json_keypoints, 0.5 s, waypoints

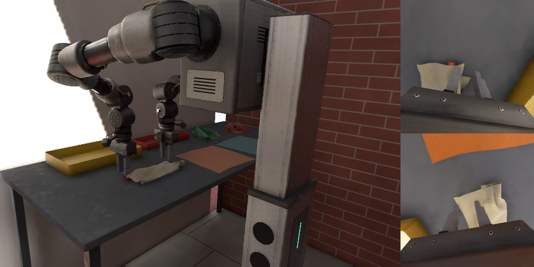R 463 -94 37, 0 0 -100, -100 0 0, 34. L 473 123 29, 0 0 -100, 100 0 0, 30. Base. Camera -392 718 448, 62 -75 -25, -76 -64 4
{"right": {"points": [462.9, -93.8, 157.2, 490.3, -93.9, 37.3, 436.3, -94.0, 37.1]}, "left": {"points": [472.8, 123.0, 149.5, 497.7, 122.7, 29.5, 447.9, 122.7, 29.5]}, "base": [0.0, 0.0, 0.000]}

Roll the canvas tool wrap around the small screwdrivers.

{"right": {"points": [462.9, -93.7, 157.3, 490.3, -93.9, 37.4, 436.4, -93.9, 37.2]}, "left": {"points": [472.9, 122.1, 135.1, 497.7, 121.8, 15.1, 447.9, 121.8, 15.1]}}
